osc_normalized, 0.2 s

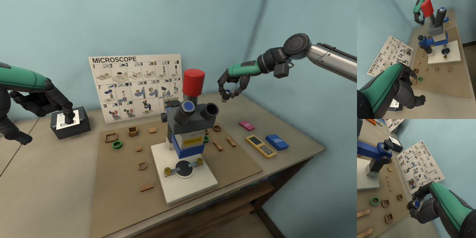R 589 -331 219, 25 0 -97, 65 74 17, 22, tips 15 28 124, 24 65 125, 6 66 125, -10 41 57, -21 40 53. L 430 162 262, 0 1 -100, -66 75 0, 34, tips 15 -13 124, 15 -80 126, 6 -44 74, -10 -40 66, -21 -39 59. Base. Head -14 26. Camera 182 -23 442, 76 -22 -61, -24 -97 5

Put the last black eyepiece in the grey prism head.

[-0.132, 0.090, 0.275, -0.061, -0.122, 0.210, 0.84, 0.000, 0.000, 0.000, 0.000, 0.000, 0.000, 0.000, 0.000, 0.000, -0.006, 0.004, -0.002, -0.003, 0.006, -0.011, 0.000, 0.000, 0.000, 0.000, 0.000, 0.000, 0.29, 0.000, 0.000, 0.000, 0.000, 0.000, 0.000, 0.000, 0.000, 0.000, 0.000, 0.000, 0.000, 0.000, 0.000, 0.000, 0.000, 0.000, 0.000, 0.000, 0.000]
